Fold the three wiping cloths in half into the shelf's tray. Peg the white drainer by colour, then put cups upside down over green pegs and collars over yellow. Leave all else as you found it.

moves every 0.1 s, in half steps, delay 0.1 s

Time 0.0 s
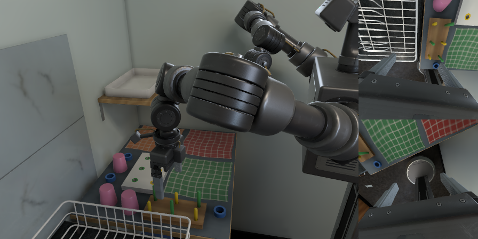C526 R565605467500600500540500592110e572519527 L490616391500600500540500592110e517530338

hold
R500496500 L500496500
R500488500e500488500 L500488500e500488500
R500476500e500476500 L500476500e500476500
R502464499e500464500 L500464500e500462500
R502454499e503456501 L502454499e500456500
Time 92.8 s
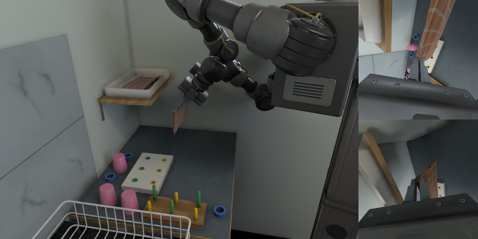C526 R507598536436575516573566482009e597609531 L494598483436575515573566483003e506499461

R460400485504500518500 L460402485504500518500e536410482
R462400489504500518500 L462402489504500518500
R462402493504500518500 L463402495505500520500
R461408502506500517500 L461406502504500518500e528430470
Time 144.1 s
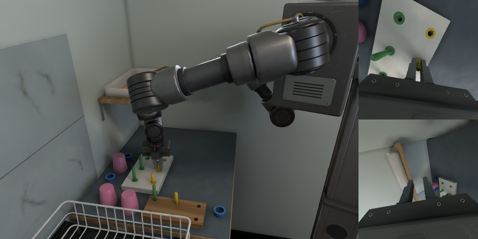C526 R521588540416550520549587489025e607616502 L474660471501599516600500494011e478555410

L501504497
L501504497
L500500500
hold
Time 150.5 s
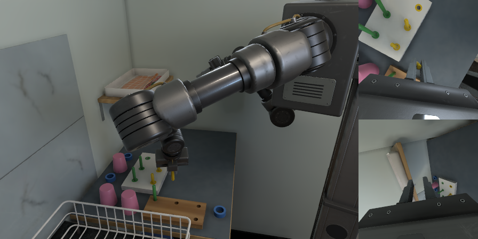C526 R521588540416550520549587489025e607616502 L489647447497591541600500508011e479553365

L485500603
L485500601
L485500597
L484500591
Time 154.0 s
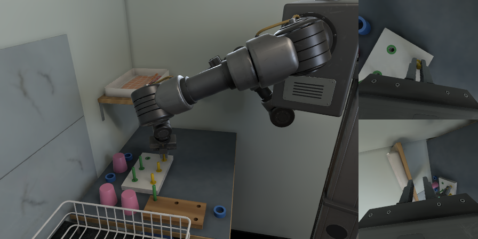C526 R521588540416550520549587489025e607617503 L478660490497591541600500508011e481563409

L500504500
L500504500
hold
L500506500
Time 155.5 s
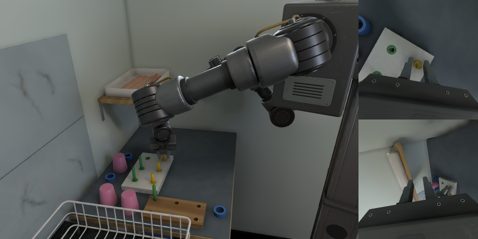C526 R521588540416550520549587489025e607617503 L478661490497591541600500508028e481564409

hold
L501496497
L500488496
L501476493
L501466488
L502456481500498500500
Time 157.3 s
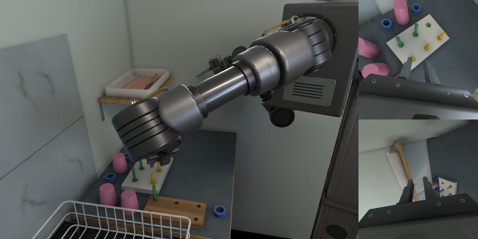C526 R521588540416550520549587489025e607617503 L474640449475582551590500544031e483554356

L490516430508484503500
L493528446
L496538458
L498544472
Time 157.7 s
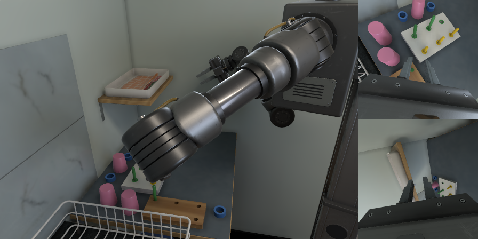C526 R521588540416550520549587489025e607617503 L472642434467579552584500554031e490554342

L500544487
L500540496
L502536499
L500528500e499514512
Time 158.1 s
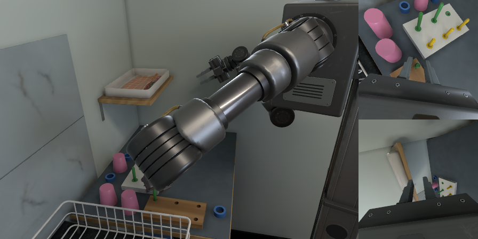C526 R521588540416550520549587489025e607617503 L472652430467579552584500554031e492558342

L500518500e496508511
L500508500
hold
hold
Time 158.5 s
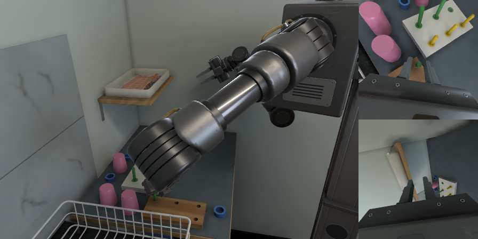C526 R521588540416550520549587489025e608617503 L472655430467579552584500554031e492560343

hold
L500498500500500500469
hold
hold
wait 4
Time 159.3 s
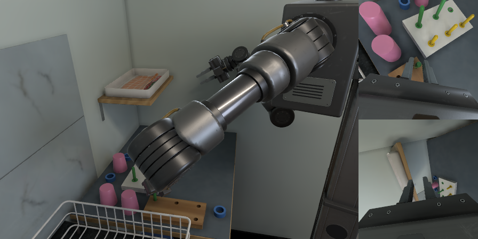C526 R521588540416550520549587489025e607617503 L472655430467579552584500554024e492560343

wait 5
L501496502
L501490502
L500480500
L500472500501500502500
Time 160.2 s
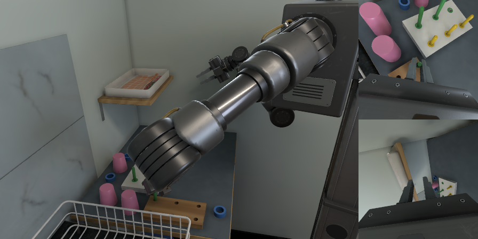C526 R521588540416550520549587489025e607617503 L472654430467579552584500554011e492559343

L499468503
L498464505
L498456510500504500500
L498450514500506500500
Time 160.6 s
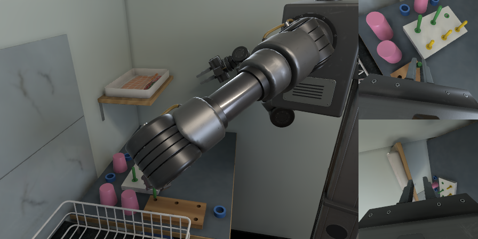C526 R521588540416550520549587489025e607617503 L472649430466579552584500554011e492556341

L494442525500506500500
L492442536500508500500
L486456557500512500500e471482537
L485476577500514500500
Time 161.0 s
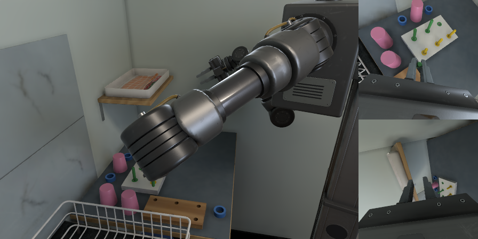C526 R521588540416550520549587489025e607617503 L471638434468578553586500551011e490551341

L482492592499516498500
L481500594499516498500
L481504594500516500500
L483508593500516500500
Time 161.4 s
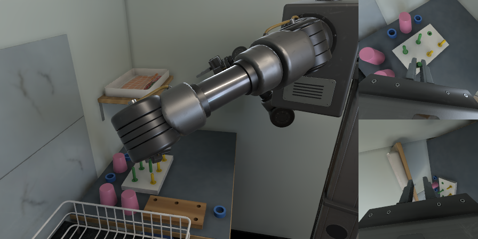C526 R521588540416550520549587489025e608617503 L468635449474579556591500542011e483552354

L486512590500514500500e475510586
L484514586500512500500
L485518584500510500500
L486522581500510500500
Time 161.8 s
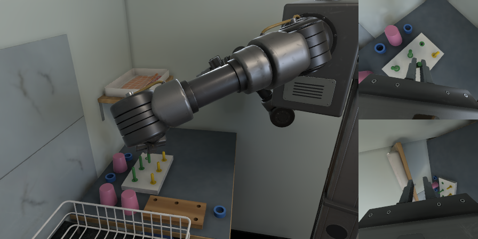C526 R521588540416550520549587489025e607617503 L465637467480579558594500533011e478554371

L486522576501510502500
L487522572501508502500
L489518562500508500500
L491516552500506500500
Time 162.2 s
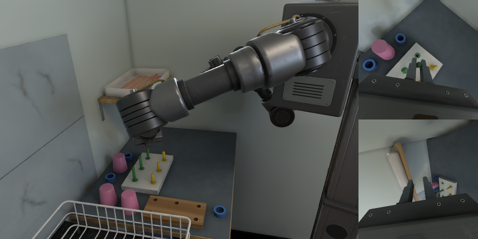C526 R521588540416550520549587489025e607617503 L461641483484578560597500526011e477558387

L490516542
L493520532
L493518523
L496518515
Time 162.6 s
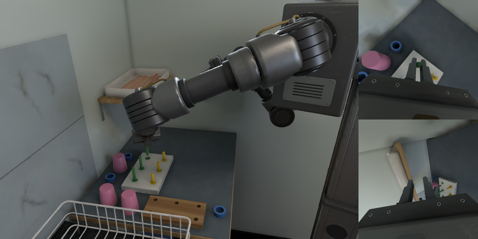C526 R521588540416550520549587489025e607617503 L459645494486579560597500523011e478561397

L496516506
L501514502
hold
hold
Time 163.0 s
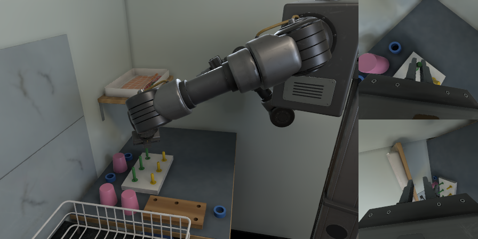C526 R521588540416550520549587489025e607617503 L458649496486578560597500523011e479563400

hold
hold
L500502500
L500504500
L502506499
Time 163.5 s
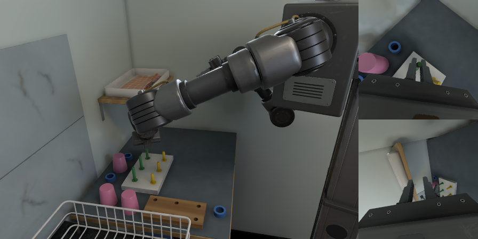C526 R521588540416550520549587489025e607617503 L459649496486578560597500523011e479564400

L500508500
L500510500e501498506
L500510500e501500506
L500508500
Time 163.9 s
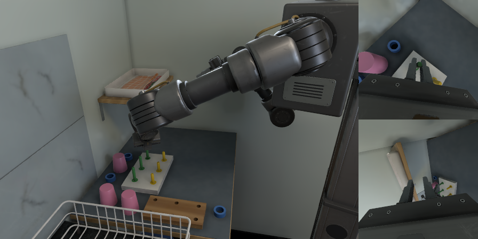C526 R521588540416550520549587489025e607617502 L459651496486578560597500523011e480564400

L500510500
L500508500
L500508500
L500510500
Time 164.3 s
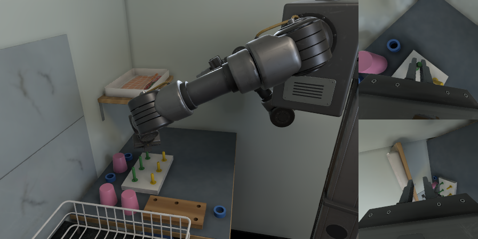C526 R521588540416550520549587489025e607617502 L459653495486578560597500523011e480565401

L500510500
L500508500
L500506500
L500504500
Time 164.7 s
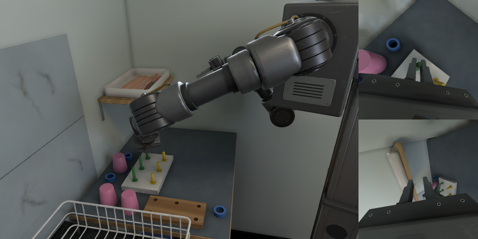C526 R521588540416550520549587489025e607617502 L459654495486578560597500523011e481566402

L500504500
L500504500
L500504500
L500504500
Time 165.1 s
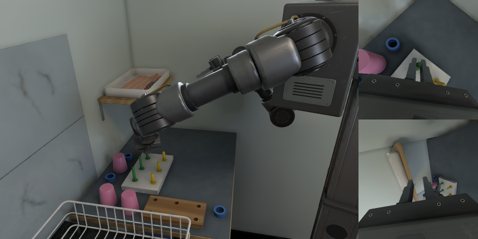C526 R521588540416550520549587489025e607617502 L459655496486578560597500523011e481567402

hold
L500506500
hold
L500500500
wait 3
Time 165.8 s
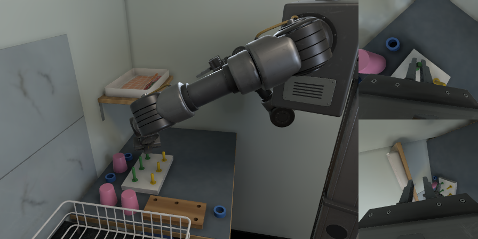C526 R521588540416550520549587489025e607617502 L459655496486578560597500523011e481567402

hold
hold
L500500500500500500517
hold
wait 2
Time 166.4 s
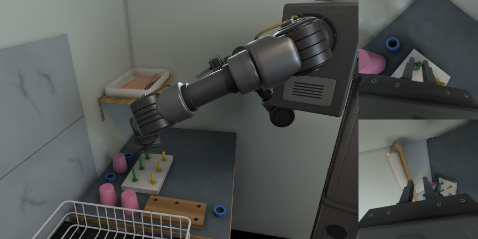C526 R521588540416550520549587489025e607617502 L459655495486578560597500523022e481567402

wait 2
L501496497
L502490495
L502478490
L503468488500502500507
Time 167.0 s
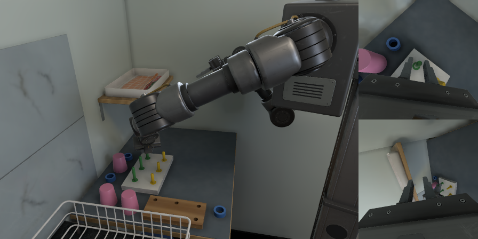C526 R521588540416550520549587489025e607617502 L459654495486578560597500523028e481566401

L495460480
L485454476500502500521
L465452472503504501500
L448458469507506501513
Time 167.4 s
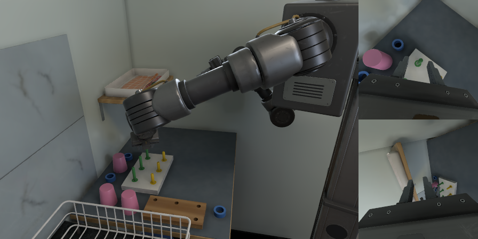C526 R521588540416550520549587489025e607617502 L457646491486578561598500522049e478562396

L434470466507506501500
L428482467507506501506
L426498472505506502500e497490503
L427514474504504500504
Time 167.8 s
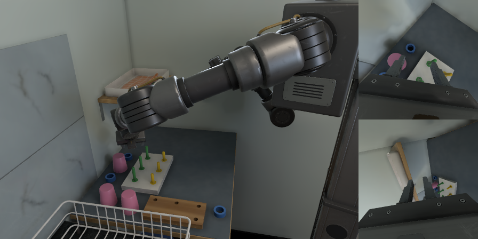C526 R521588540416550520549587489025e607617502 L446640485488576564598500518067e477558390

L433522482504504500500
L446528487503504501500
L462534498
L477540508
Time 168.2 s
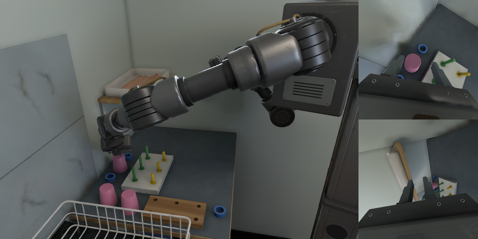C526 R521588540416550520549587489025e607616502 L432645481490574567599500514071e477559395

L491540513
L495536513
L496534511
L498530510
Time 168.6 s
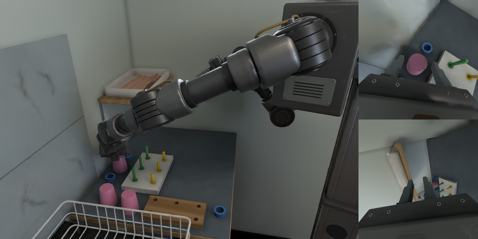C526 R521588540416550520549587489025e607616502 L430653483490574567599500514071e481565405

L499524507
L500516504
L499506503
hold
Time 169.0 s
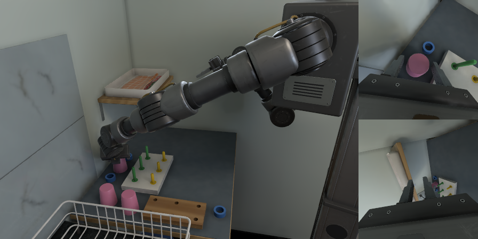C526 R521588540416550520549587489025e607616502 L429657484490574567599500514071e484569412

hold
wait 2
L500500500
L498502501
hold
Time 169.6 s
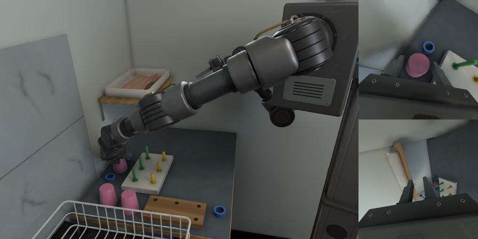C526 R521588540416550520549587489025e607616502 L429657484490574567599500515071e485570412

hold
hold
L499500498502500499495
hold
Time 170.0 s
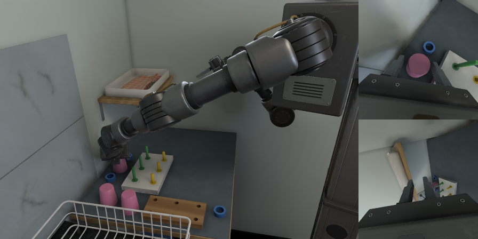C526 R521588540416550520549587489025e607616502 L429657485490574567599500515071e485570413

L500500500500500500500
L500500500500500500495
L502500499500500500495
L502500499500500500495
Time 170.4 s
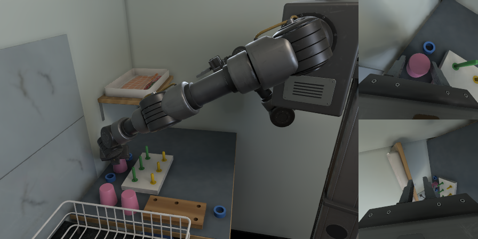C526 R521588540416550520549587489025e607616502 L429657484490573567599500514061e485570414

L500498500500500500495
L500498500500500500495
L500500500500500500495
L500500500500500500495
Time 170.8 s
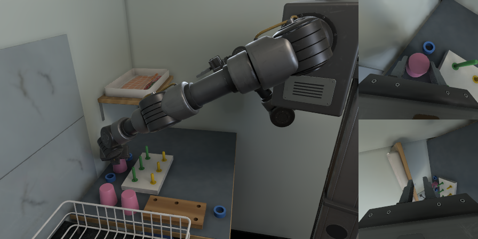C526 R521588540416550520549587489025e607616502 L429657484490573567599500514053e485570413

hold
L500500500500500500495
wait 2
L500498500
L500494500
L500486500
L503478501
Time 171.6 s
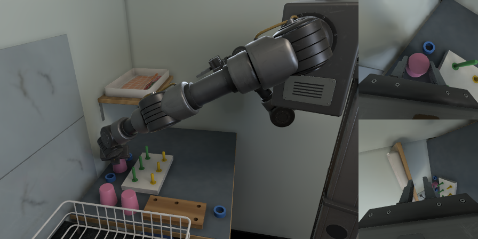C526 R521588540416550520549587489025e607616502 L429657484490573567599500515052e485570412

L504468500
L504462500500498500500
L507456501
L512452503
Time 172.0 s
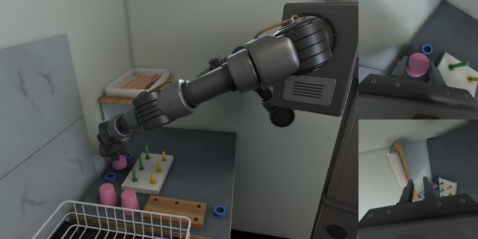C526 R521588540416550520549587489025e607616502 L429653484490573567599500515052e481566406

L519448507
L524448509e481462463
L529446511e482460466
L534446513
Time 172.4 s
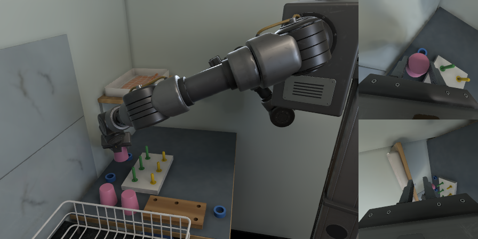C526 R521588540416550520549587489025e607617502 L432643485489573567599500516052e477559398

L545456517
L550472519
L555488519
L557494520
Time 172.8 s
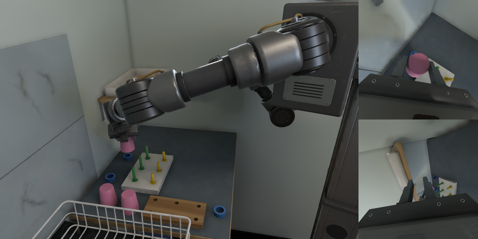C526 R521588540416550520549587489025e607616502 L441633489489573567599500516052e475554393

L558498522
L558498522
L553500520
L547504516
